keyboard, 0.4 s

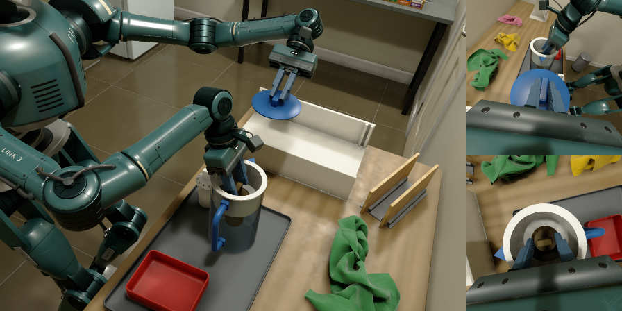R 59 639 603, 31 94 -15, -44 -1 -90, 42. L 150 529 811, -36 56 -75, -90 0 44, 15. Base. Camera 819, 5 67 74, 100 -8 0

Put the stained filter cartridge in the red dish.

R> f1 x41 L> x15
